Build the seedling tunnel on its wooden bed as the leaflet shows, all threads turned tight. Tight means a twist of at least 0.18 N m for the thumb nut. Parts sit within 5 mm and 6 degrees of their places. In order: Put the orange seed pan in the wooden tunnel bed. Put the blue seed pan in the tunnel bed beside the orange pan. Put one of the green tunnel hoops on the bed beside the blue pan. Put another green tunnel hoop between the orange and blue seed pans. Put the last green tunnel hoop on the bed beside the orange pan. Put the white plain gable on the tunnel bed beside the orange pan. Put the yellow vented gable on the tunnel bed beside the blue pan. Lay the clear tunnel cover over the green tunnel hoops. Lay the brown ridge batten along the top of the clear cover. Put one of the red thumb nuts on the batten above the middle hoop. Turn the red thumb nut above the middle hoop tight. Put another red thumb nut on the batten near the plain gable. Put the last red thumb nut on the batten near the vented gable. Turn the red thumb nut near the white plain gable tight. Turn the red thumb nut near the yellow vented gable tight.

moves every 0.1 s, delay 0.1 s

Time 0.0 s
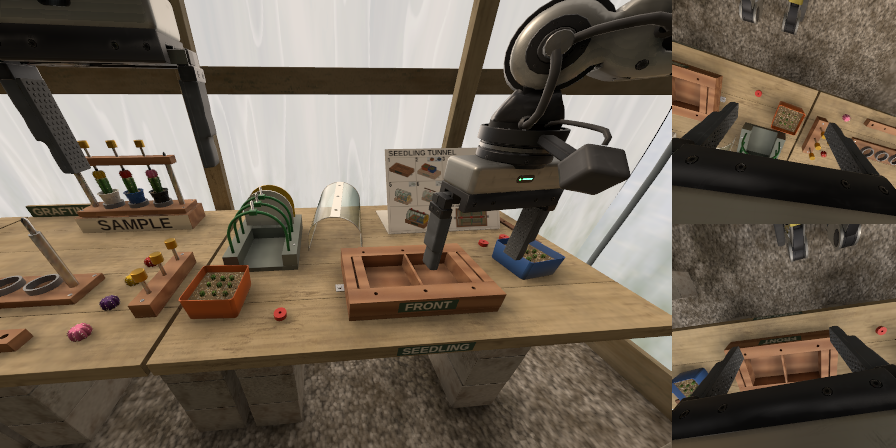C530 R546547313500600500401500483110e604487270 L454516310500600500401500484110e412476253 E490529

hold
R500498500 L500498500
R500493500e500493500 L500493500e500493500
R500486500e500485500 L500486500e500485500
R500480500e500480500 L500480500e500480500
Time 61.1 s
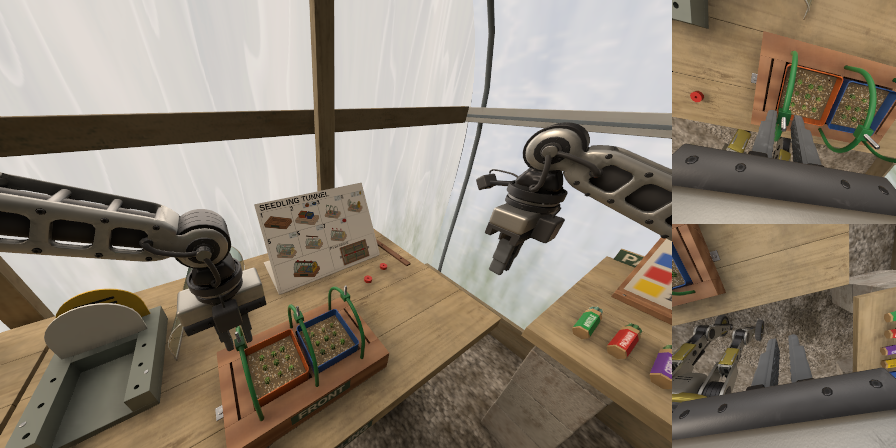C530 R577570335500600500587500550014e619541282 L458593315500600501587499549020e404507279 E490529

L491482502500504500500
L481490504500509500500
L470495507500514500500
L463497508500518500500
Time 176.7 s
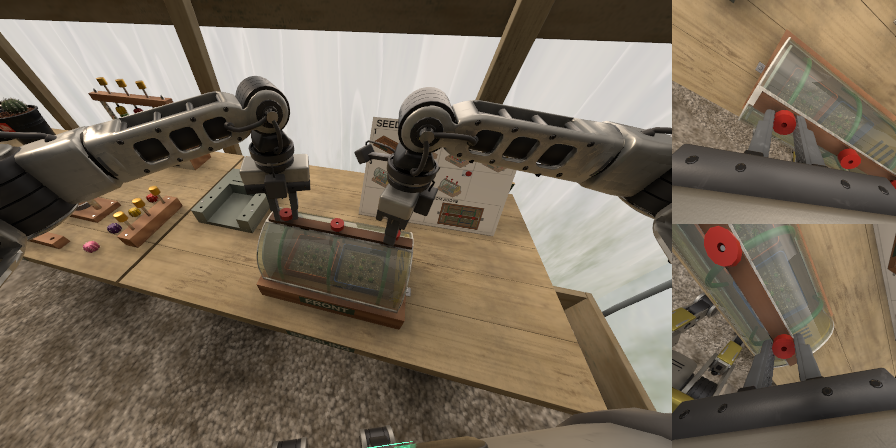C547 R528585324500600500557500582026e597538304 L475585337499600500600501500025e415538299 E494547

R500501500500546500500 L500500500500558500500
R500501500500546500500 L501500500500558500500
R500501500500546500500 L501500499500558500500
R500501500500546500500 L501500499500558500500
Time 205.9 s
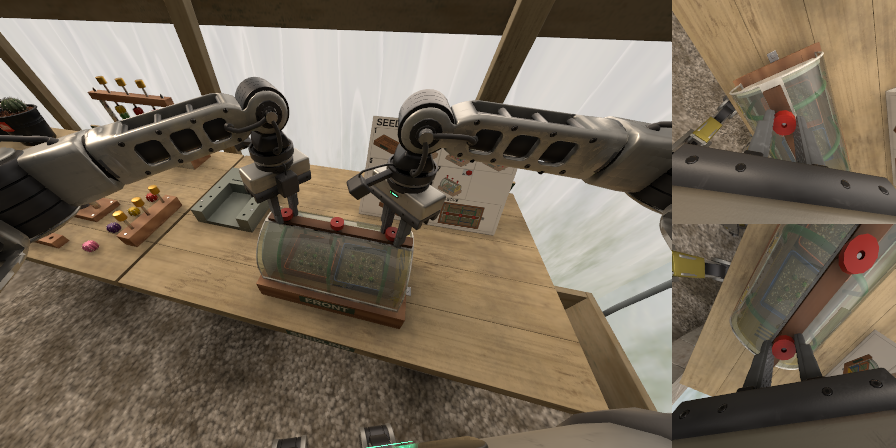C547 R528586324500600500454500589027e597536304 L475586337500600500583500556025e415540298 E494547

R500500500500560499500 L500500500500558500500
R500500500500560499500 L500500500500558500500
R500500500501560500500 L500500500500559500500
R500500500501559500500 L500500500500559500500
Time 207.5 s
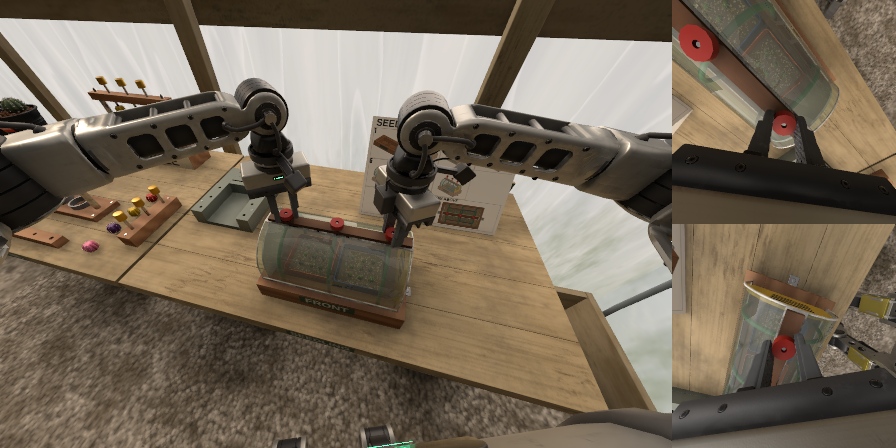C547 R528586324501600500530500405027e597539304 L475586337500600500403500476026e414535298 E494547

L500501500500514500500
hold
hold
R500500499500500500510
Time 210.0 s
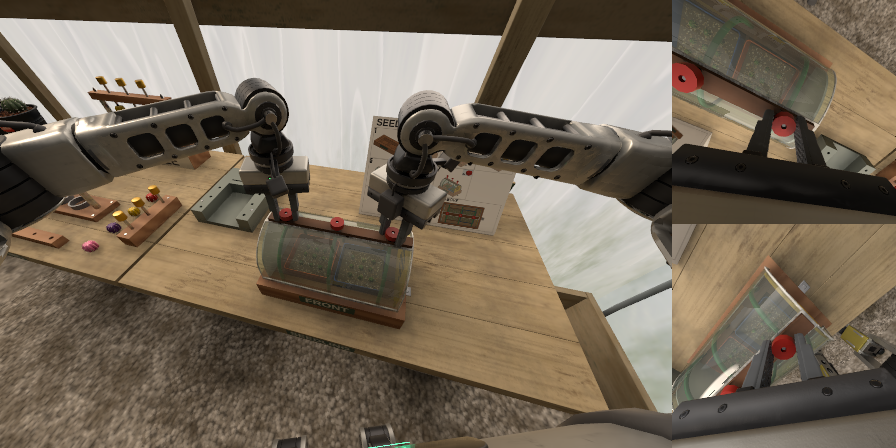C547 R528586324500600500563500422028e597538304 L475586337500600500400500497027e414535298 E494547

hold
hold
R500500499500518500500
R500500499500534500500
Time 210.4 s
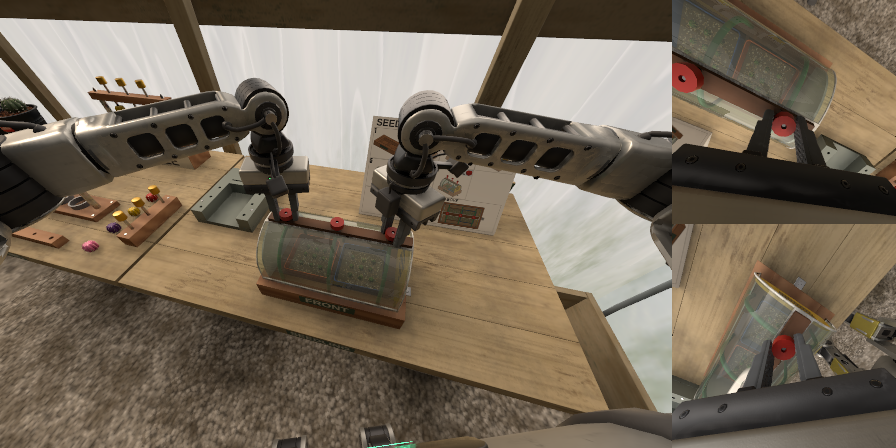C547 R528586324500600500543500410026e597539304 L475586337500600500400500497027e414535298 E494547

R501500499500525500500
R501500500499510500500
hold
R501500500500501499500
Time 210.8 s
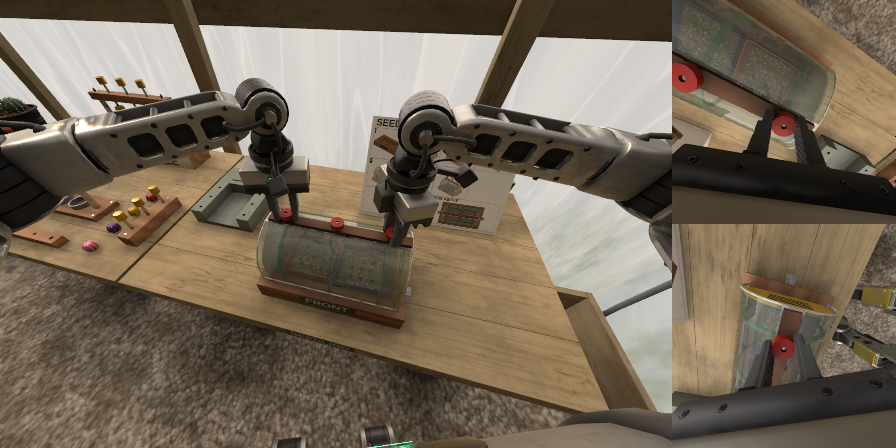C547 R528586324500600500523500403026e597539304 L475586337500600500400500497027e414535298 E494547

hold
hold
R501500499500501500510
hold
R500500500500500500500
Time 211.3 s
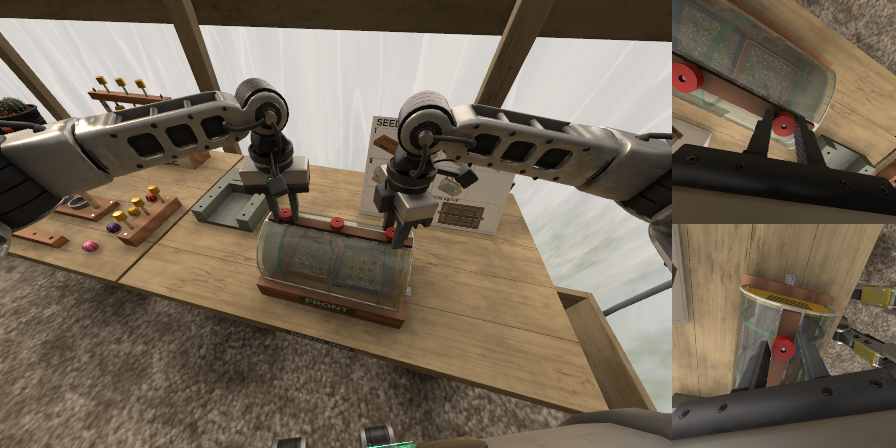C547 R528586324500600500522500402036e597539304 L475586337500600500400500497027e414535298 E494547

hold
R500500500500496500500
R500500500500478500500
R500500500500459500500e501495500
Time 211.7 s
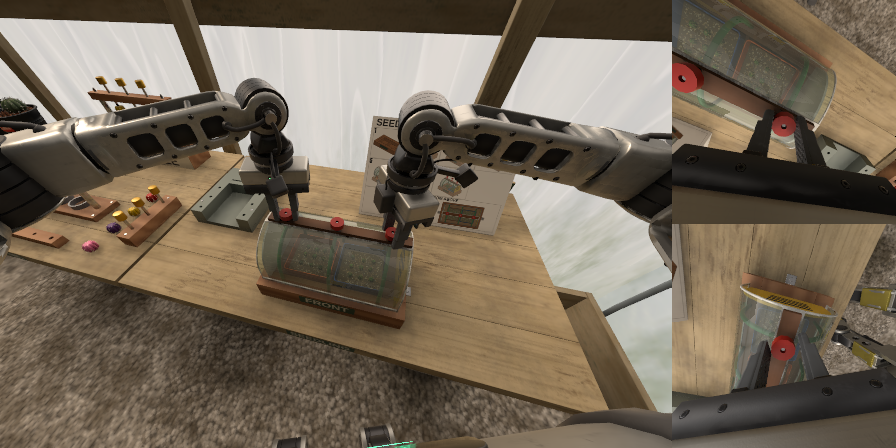C547 R528586324500600500528500404036e597539304 L475586337500600500400500497027e414535298 E494547

R500500500500450500500
R500500500500451500500
R500500500500469500500
R500500500500489500500
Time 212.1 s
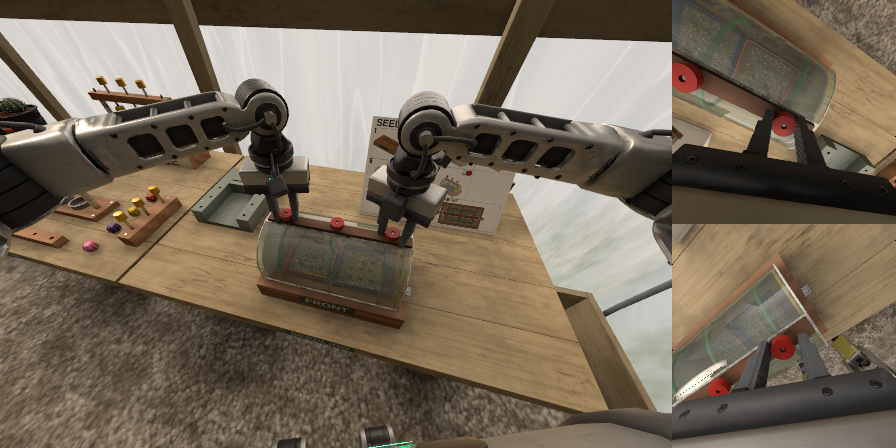C547 R528586324500600500582500443036e597538304 L475586337500600500400500497027e414535298 E494547

hold
R500500500500500500477
hold
hold
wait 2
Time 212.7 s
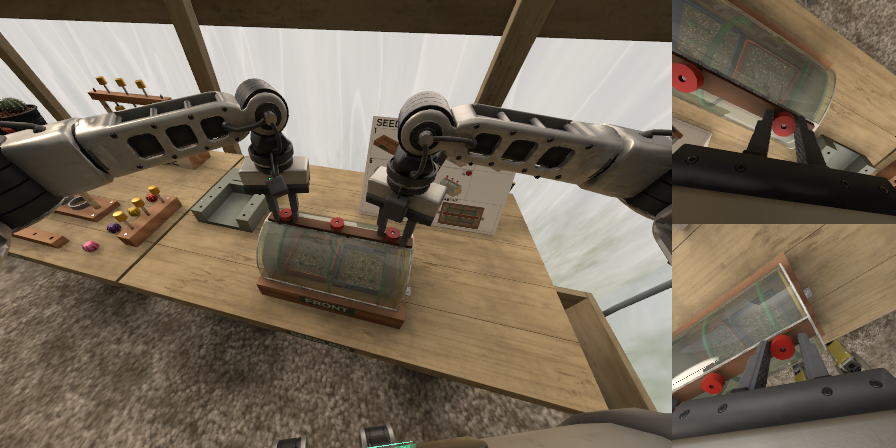C547 R528586324500600500585500447031e597538304 L475586337500600500400500497027e414535298 E494547

hold
R501500500500504500500
R501500500500519500500
R501500500500533500500
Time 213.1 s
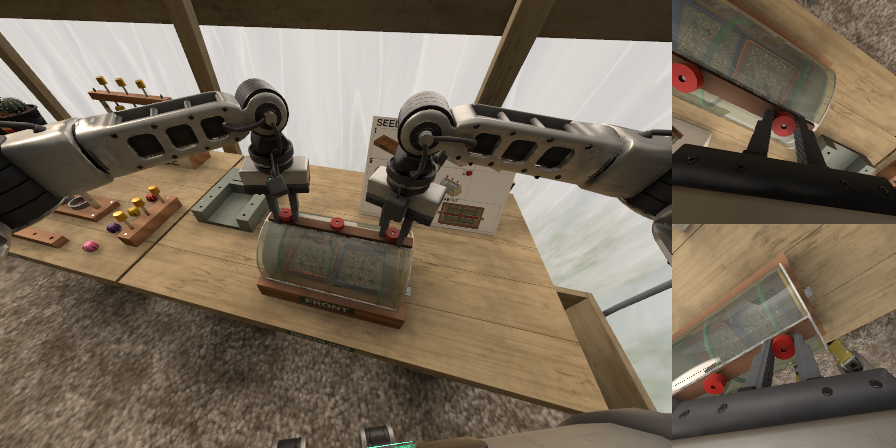C547 R528586324500600500582500443025e597538304 L475586337500600500400500497027e414535298 E494547

R501500500500526500500
hold
hold
hold
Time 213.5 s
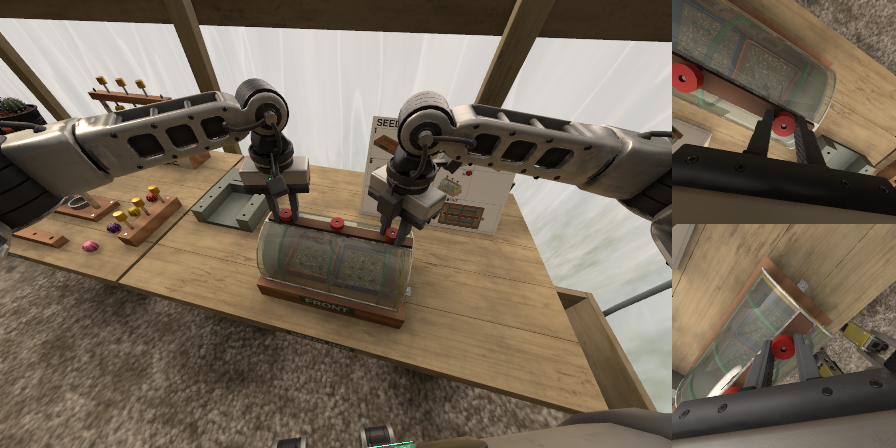C547 R528586324500600500564500424025e597539304 L475586337500600500400500497027e414535298 E494547

R501500500500503500512 L500500500500500500511
hold
hold
hold
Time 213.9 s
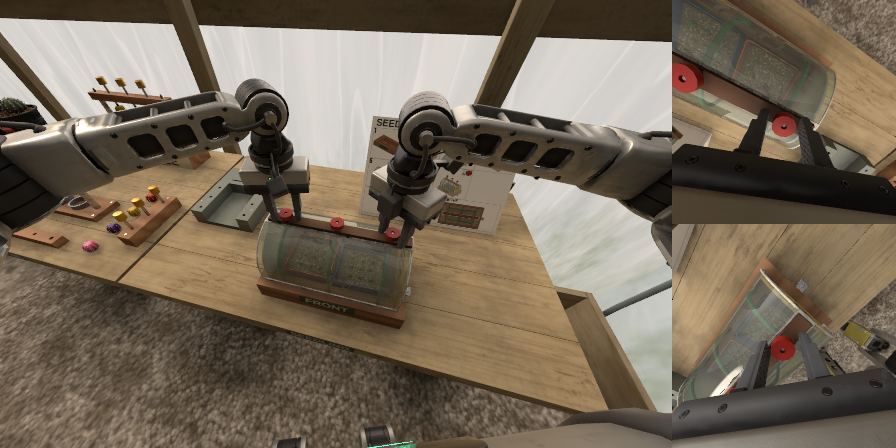C547 R528586324500600500563500422037e597539304 L475586337500600500400500497038e414535298 E494547

R500497500 L500497500
R500492500 L500492500
R501486499 L498486500
R504481497 L494481499
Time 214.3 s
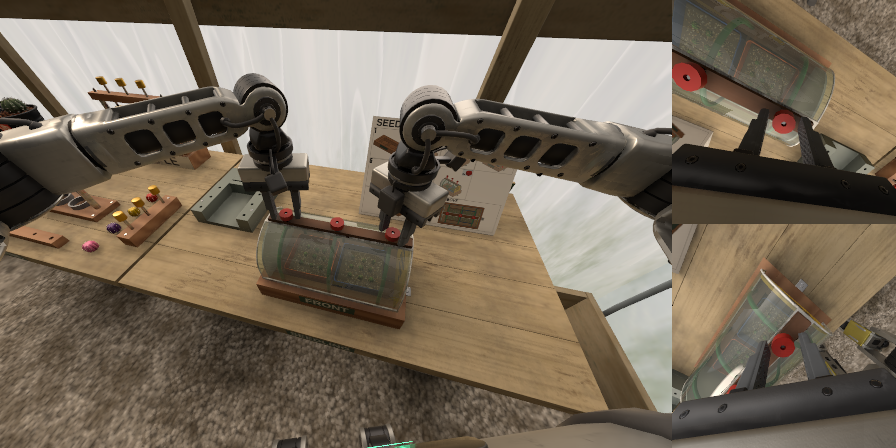C547 R528584324500600500562500422037e597538304 L475584337500600500400500497038e414535298 E494547

R510475493 L488475498
R515470489 L482469497
R518468486 L478467497
R518469487e514482489 L478469497e492491495
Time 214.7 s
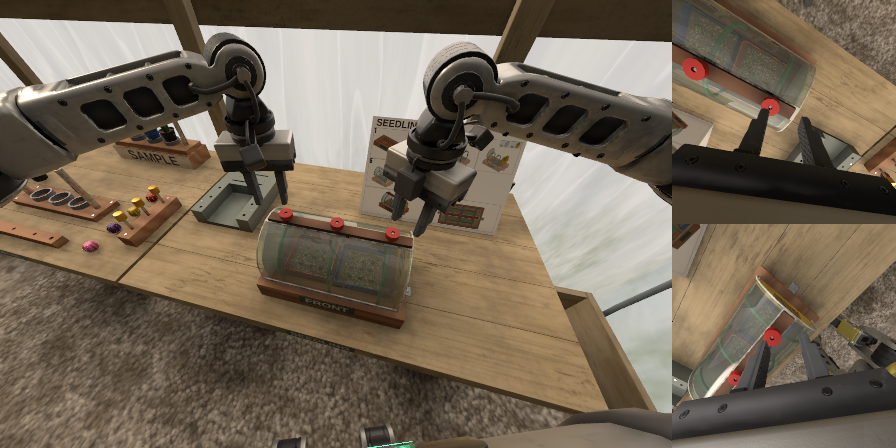C547 R534571319500600500562500422037e602532301 L467571336500600500400500497038e409528296 E494547

R515475490e512480489 L482475497e490486493
R510483493e508485492 L488484498e491484493
R505491496e504491496 L494491499e496488496
R502498498
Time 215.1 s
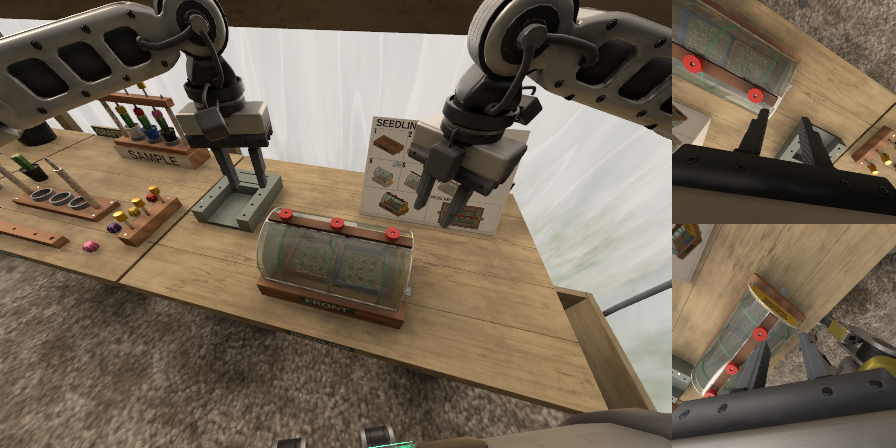C547 R539563316500600500562500422037e606526298 L462563335500600500400500497038e405524293 E494547

hold
hold
L500500500
hold
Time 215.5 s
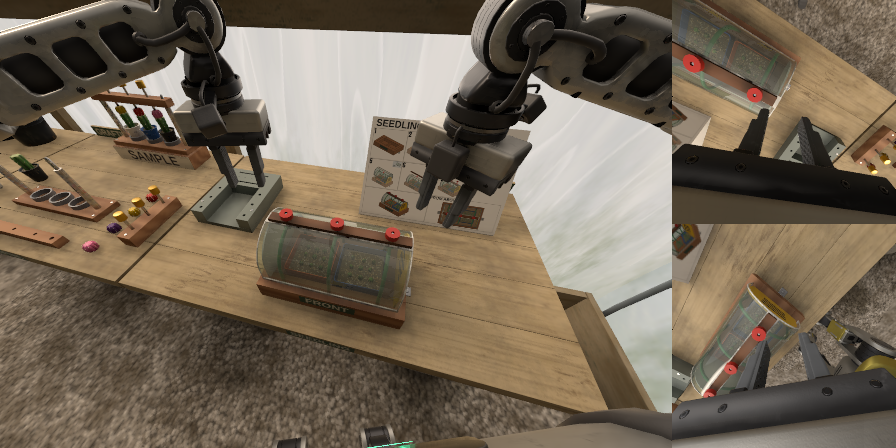C547 R539563316500600500562500422037e606525297 L462563335500600500400500497038e405523293 E494547

hold
hold
hold
hold
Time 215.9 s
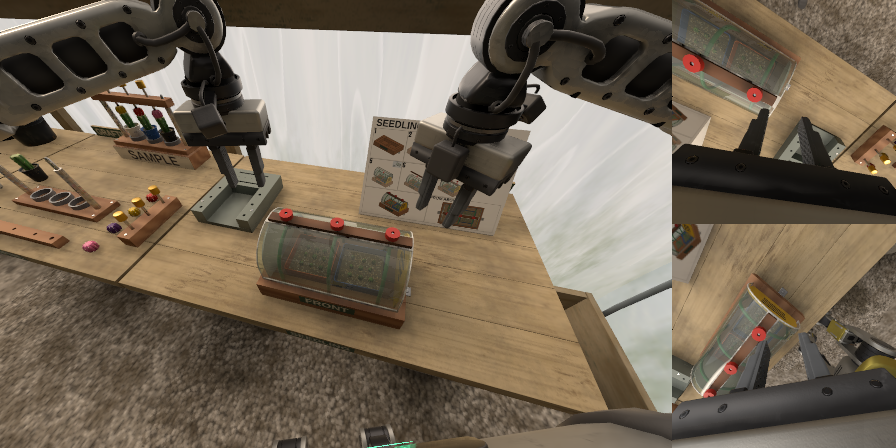C547 R539563316500600500562500422037e606526297 L462563335500600500400500497038e405523293 E494547

hold
hold
hold
hold
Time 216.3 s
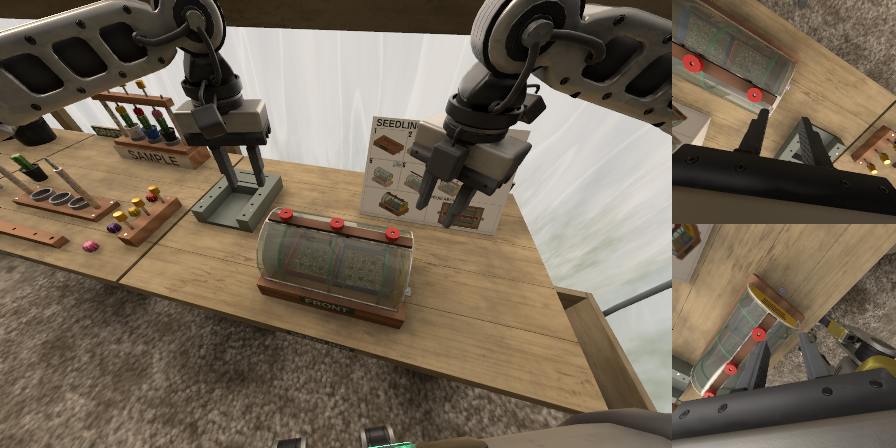C547 R539563316500600500562500422037e606526297 L462563335500600500400500497038e405523293 E494547

done
